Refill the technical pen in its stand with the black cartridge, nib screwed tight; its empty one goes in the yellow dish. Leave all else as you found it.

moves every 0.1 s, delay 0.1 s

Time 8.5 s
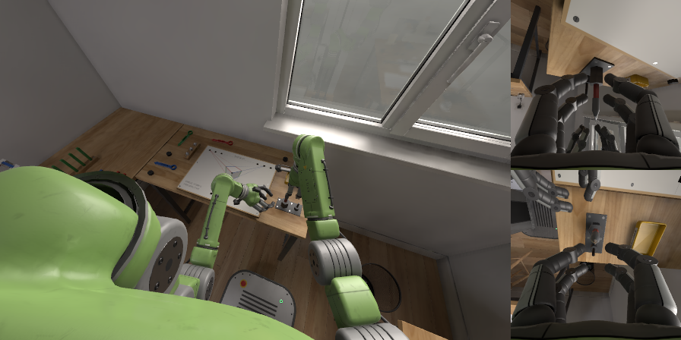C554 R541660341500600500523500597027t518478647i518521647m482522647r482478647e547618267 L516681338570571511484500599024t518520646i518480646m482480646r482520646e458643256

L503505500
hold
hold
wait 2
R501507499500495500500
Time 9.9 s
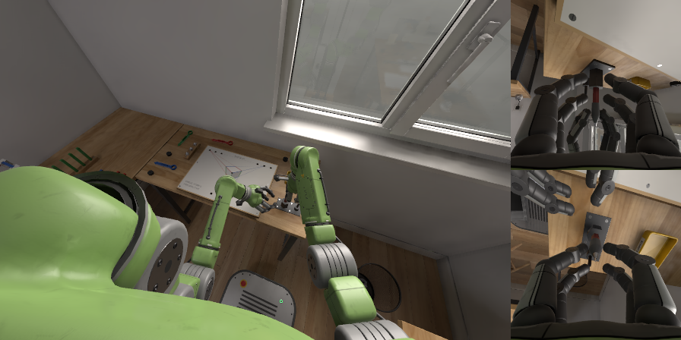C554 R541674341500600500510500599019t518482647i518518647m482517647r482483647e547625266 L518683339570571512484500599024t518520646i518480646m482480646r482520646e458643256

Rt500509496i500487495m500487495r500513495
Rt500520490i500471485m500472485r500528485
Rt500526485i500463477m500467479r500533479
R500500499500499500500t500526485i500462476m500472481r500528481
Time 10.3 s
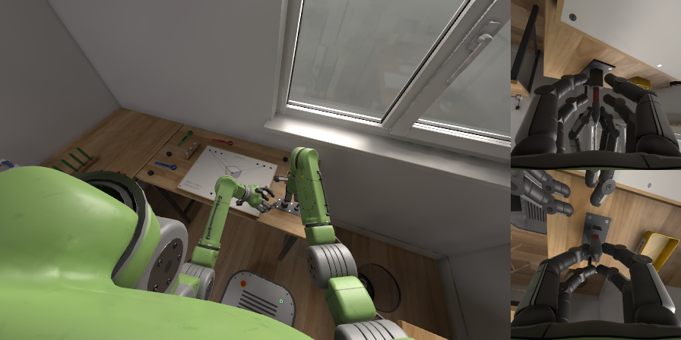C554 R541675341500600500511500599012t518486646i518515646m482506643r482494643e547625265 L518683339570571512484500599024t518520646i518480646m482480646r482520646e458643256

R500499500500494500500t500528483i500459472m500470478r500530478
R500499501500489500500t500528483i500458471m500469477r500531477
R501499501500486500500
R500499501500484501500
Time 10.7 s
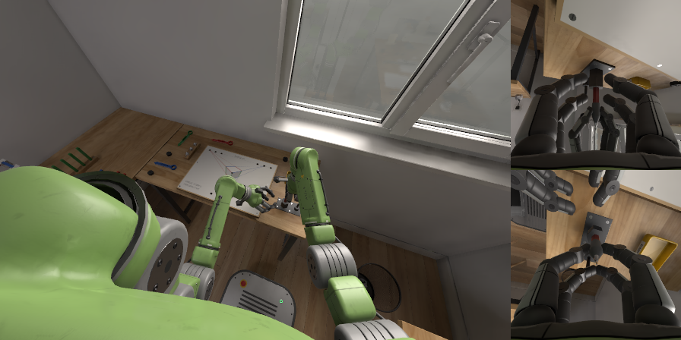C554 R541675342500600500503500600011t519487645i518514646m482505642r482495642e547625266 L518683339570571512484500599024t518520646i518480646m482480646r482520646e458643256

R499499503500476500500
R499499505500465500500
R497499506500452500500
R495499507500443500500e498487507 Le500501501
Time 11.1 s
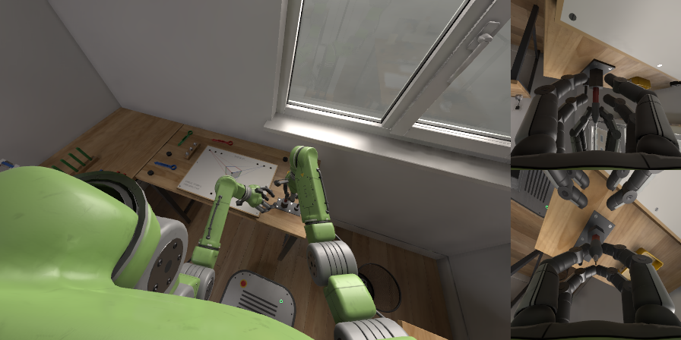C554 R541675343500600500469500595011t519487645i518514646m482505642r482495642e547623267 L518683339570571512484500599024t518520646i518480646m482480646r482520646e458643256

R493499506500438500500
R491499504500437500500
R491499502500437500500
R490499500500438501500
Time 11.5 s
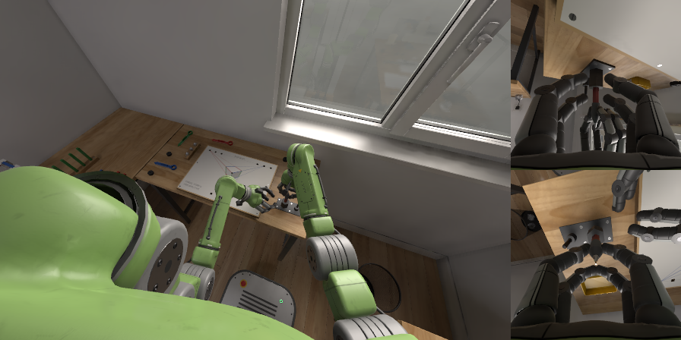C554 R538675346500600500408500540011t519487645i518514646m482505642r482495642e546619270 L518683339570571512484500599024t518520646i518480646m482480646r482520646e458644256

R490499498500438501500
R491499495500437500500
R492499493501437500500e497491495 Le500501501
R493499492500437500500
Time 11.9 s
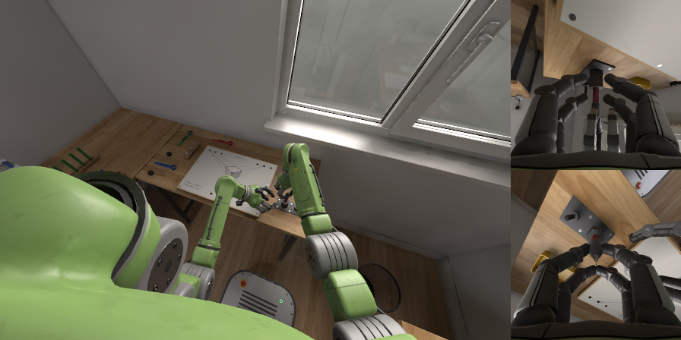C554 R534675346500600499411500454011t519487645i518514646m482505642r482495642e544616270 L518683338570571512484500599024t518520646i518480646m482480646r482520646e458644256

R495499491500438500500 L500499499
R497499490500438500500
R499499489500438500500
R501499489500437500500
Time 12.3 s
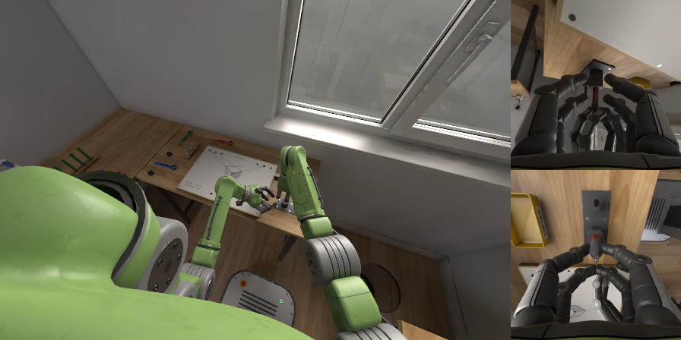C554 R532675343500600500480500402011t519487645i518514646m482505642r482495642e544613267 L518683339570571512484500599024t518520646i518480646m482480646r482520646e458644256

R503499489500437500500
R505499490500437500500e503490492 Le500501501
R507499492500438500500
R509499493500438500500
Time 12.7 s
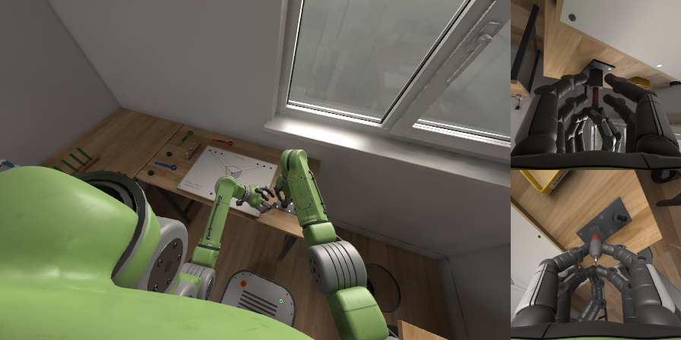C554 R533675339500600500564500423011t519487645i518514646m482505642r482495642e545610263 L518683339570571512484500599024t518520646i518480646m482480646r482520646e458644256

R510499495500438500500
R510499497500439500500e503498499
R509499499500446500500 Le499498499
R507499500500456500500t500522488i500467480m500475484r500525484
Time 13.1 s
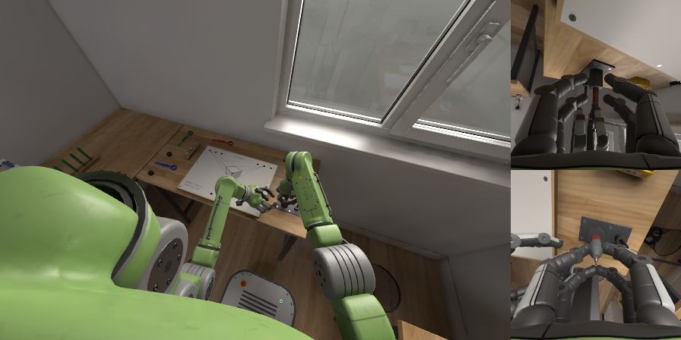C554 R536675337500600500600500499011t519487645i518514646m482505642r482495642e546608261 L518683339570571512484500599024t518520646i518480646m482480646r482520646e458645256

R504500500500474500500t500508497i500487495m500491496r500509496
R502500500500490500500t500499500i500500501m500501500r500499500
R501501499t500499500i500501500
R500501499500503500500t500499500i500502500m500501500r500499500
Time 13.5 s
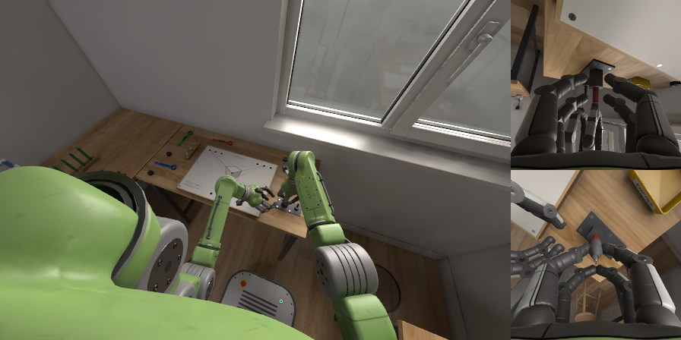C554 R538675338500600500592500540013t519485646i518515646m482506643r482494643e547606261 L518683339570571512484500599024t518520646i518480646m482480646r482520646e458644256

R498501498500516500500t500499500m500501500r500499500
R495500498500531500500t500497500i500503500m500502500r500498500
R493500498500546500500
R491499499500555500500m500505501r500495501
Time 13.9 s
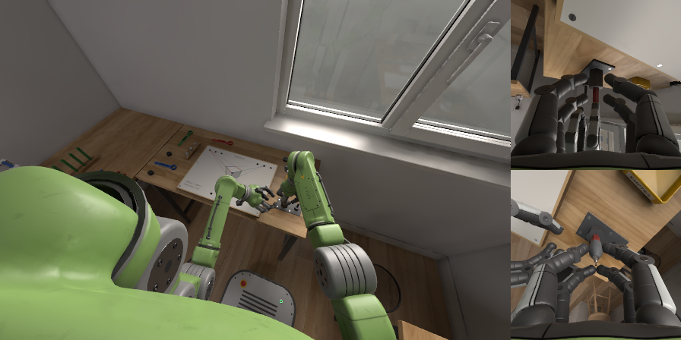C554 R537675338500600500598500520018t519483646i518517646m482508643r482492643e546608261 L518683339570571512484500599024t518520646i518480646m482480646r482520646e458644256

R491499501500560500500m500508502r500492502
R492499503500561500500t500499500m500508502r500492502
R493499505500561500500i500501500m500507502r500493502
R494499506500560500500
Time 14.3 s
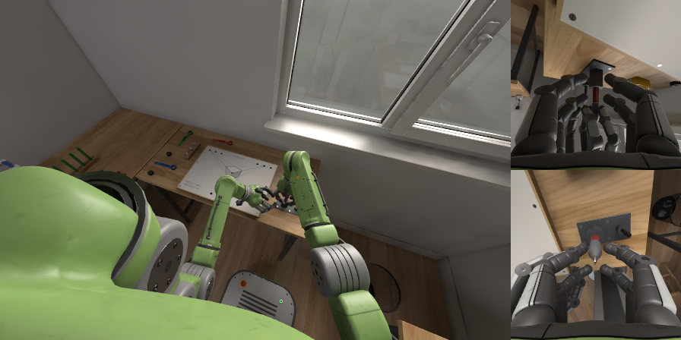C554 R534675338500600500581500442022t519481646i518519646m482515645r482485645e545611262 L518683339570571512484500599024t518520646i518480646m482480646r482520646e458644256

R496499508500560500500m500503501r500497501
R497499508500561500500e498503510
R500499508500561500500e499502510 Le500500501
R502499507500561500500
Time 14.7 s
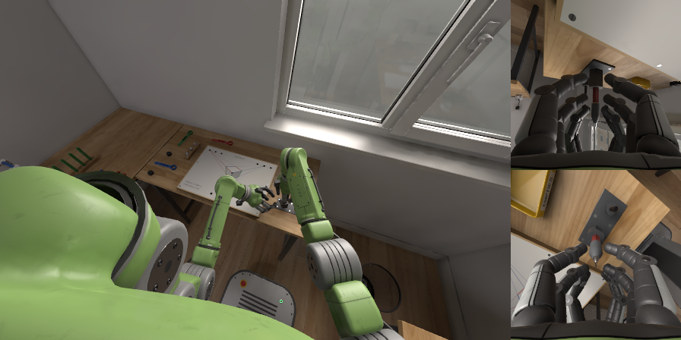C554 R532675342500600500509500400023t519481646i518520646m482519646r482481646e544614266 L518683339570571512484500599024t518520646i518480646m482480646r482520646e458644256

R504498507500561500500
R506499507500560500500
R507499505500560500500
R508499504500560499500
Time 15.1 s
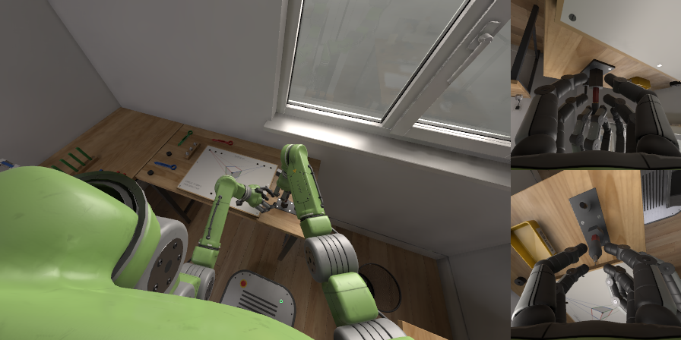C554 R533675345500600499430499428023t519481646i518520646m482520646r482480646e544616269 L518683339570571512484500599024t518520646i518480646m482480646r482520646e458644256

R509499502500561499500
R510499500500561500500
R510499497501561500500
R509499496501560500500
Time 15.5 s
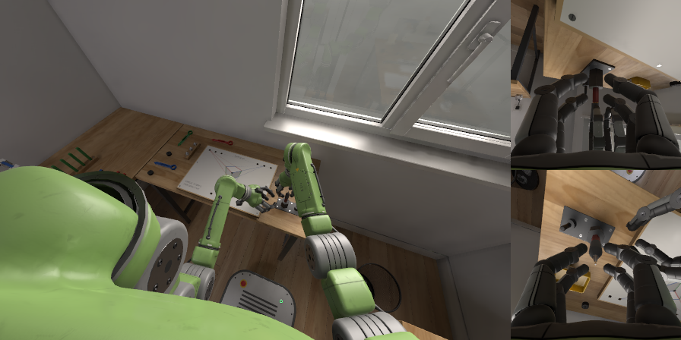C554 R537674346500600499400500506023t519481646i518520646m482520646r482480646e545619270 L518683339570571512484500599024t518520646i518480646m482480646r482520646e458644256

R508500494500561500500e503506496
R507499493500561500500e503504495
R505499491500561500500
R503500490500559500500
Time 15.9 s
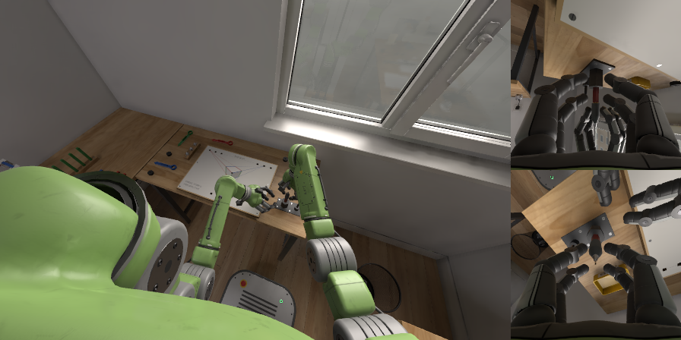C554 R540674345500600500440500580023t519481646i518520646m482520646r482480646e547622268 L518683339570571512484500599024t518520646i518480646m482480646r482520646e458644256

R502499491500552500500
R501499492500541500500t500501500i500498500m500498500r500502500
R500499495500524500500t500504500i500496500m500496500r500504500
R500500498500510500500i500496500
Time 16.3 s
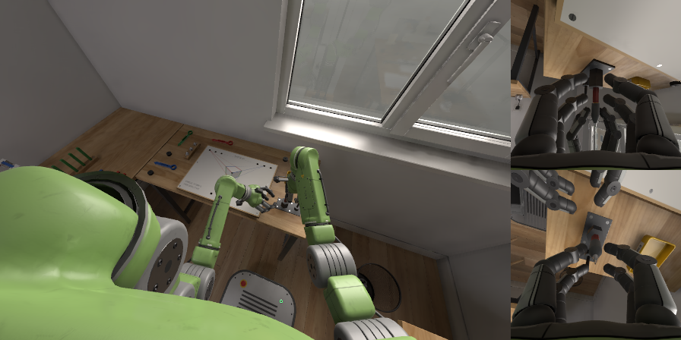C554 R541674341500600500509500600023t519481646i518520646m482519646r482481646e547626266 L518683339570571512484500599024t518520646i518480646m482480646r482520646e458644256

R500500499t500504500i500496500m500496500r500504500
Rt500504500i500496500m500496500r500504500
Rt500505498i500491497m500492497r500508497
Rt500517492i500474487m500476488r500524488
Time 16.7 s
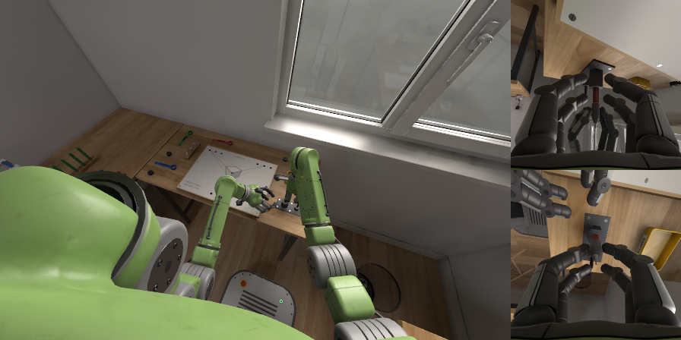C554 R541674341500600500518500598015t519485646i518516647m482514646r482485646e547626265 L518683339570571512484500599024t518520646i518480646m482480646r482520646e458644256

Rt500527484i500461474m500464476r500536476
Rt500528484i500460474
Rt500529484i500460474m500470480r500530480
Rt500529483i500459473m500469479r500531479
hold
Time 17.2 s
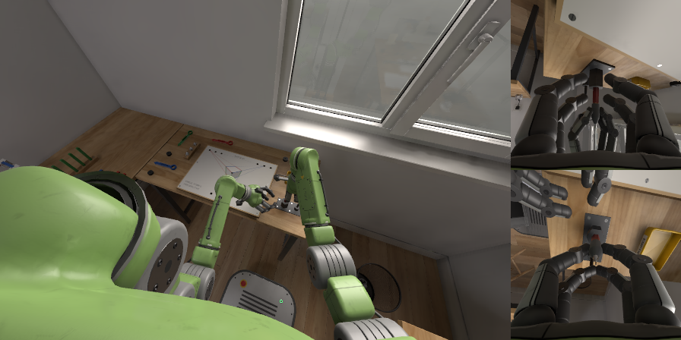C554 R541674341500600500517500598011t519487645i518514645m482505642r482495642e547626265 L518683339570571512484500599024t518520646i518480646m482480646r482520646e458644256

Rm500470479r500530479
R500499499500497500500
R500499501500484500500t500529483i500458472m500469478r500531478
R500499504500469500500
R499499507500454500500
R498499508500445500500
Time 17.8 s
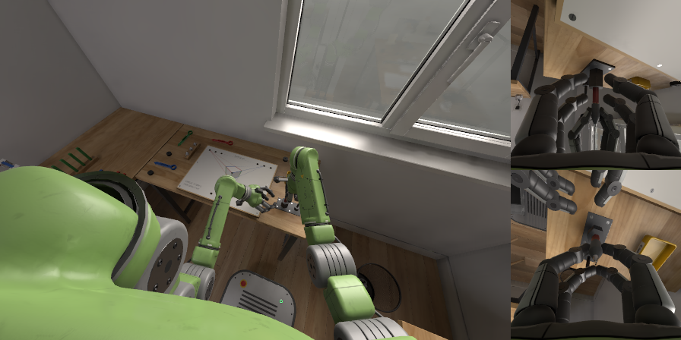C554 R541674342500600500496500600011t519487645i518514645m482505642r482495642e547625266 L517683339570571512484500599024t518520646i518480646m482480646r482520646e458644256

R496499507500440500500
R494499506500439501500
R492499504500439501500
R491499503500440500500
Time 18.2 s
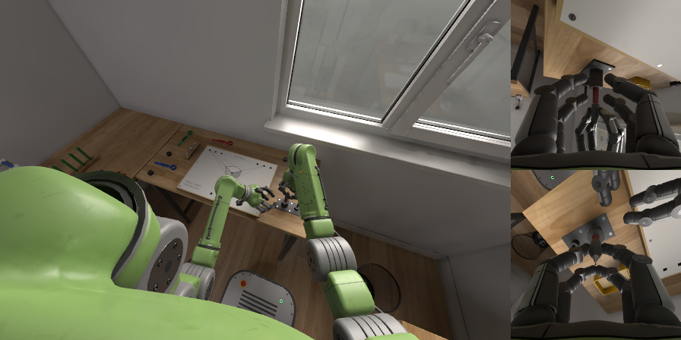C554 R539674345500600500424500565011t519487645i518514645m482505642r482495642e546622269 L518683339570571512484500599024t518520646i518480646m482480646r482520646e458644256

R491499501501440500500e496489502 Le500501501
R491499499501440500500
R491499496500439500500
R491499495500439500500
